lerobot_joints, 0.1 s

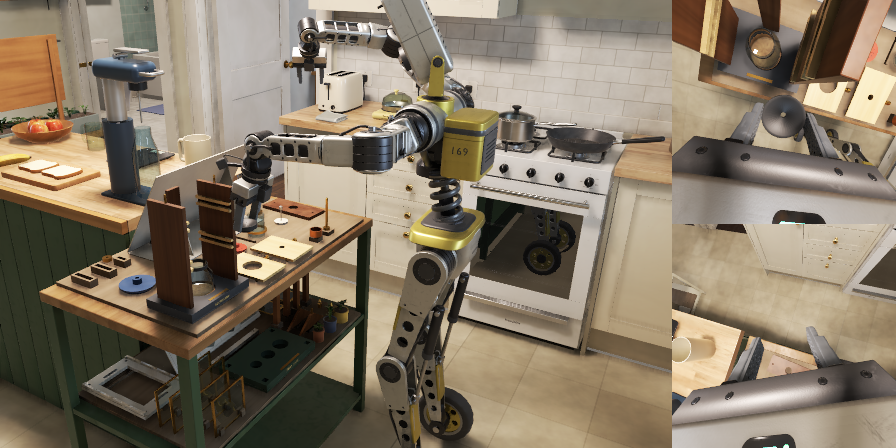R joints 128 15 -115 65 -86 103 101, 558 -206 451, 25 -51 -82, -90 -44 0, 60. L joints 60 107 -65 112 94 -69 9, 334 498 224, 26 0 -97, 3 -100 1, 56. Torso joints 479. Base. Camera -515 1631 804, 43 -82 -38, -88 -47 1
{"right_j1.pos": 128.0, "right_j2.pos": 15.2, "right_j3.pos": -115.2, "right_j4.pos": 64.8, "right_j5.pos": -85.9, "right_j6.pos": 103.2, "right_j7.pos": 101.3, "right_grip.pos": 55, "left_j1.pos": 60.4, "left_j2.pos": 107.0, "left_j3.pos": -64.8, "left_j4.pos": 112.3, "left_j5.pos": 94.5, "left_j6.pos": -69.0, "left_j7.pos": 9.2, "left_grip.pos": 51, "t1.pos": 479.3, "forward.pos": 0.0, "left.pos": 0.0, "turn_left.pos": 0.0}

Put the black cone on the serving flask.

{"right_j1.pos": 128.0, "right_j2.pos": 15.1, "right_j3.pos": -115.2, "right_j4.pos": 64.5, "right_j5.pos": -85.9, "right_j6.pos": 103.3, "right_j7.pos": 101.1, "right_grip.pos": 55, "left_j1.pos": 58.1, "left_j2.pos": 105.3, "left_j3.pos": -68.2, "left_j4.pos": 101.7, "left_j5.pos": 97.3, "left_j6.pos": -64.6, "left_j7.pos": -3.4, "left_grip.pos": 42, "t1.pos": 478.5, "forward.pos": 0.0, "left.pos": 0.0, "turn_left.pos": 0.0}
